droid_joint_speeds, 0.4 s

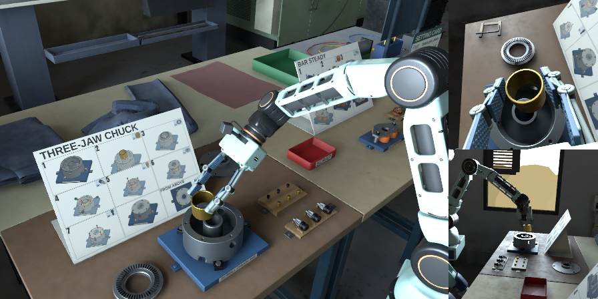R joints 7 20 -1 106 57 60 59, 547 128 178, 23 70 -68, 97 -22 10, 59. Torso joints 325. Camera 68 691 805, 50 -67 -55, -79 -61 3

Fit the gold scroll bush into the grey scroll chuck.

[0.22, 0.05, -0.02, 0.25, 0.37, 0.13, -0.23, 0.68, 0.000]
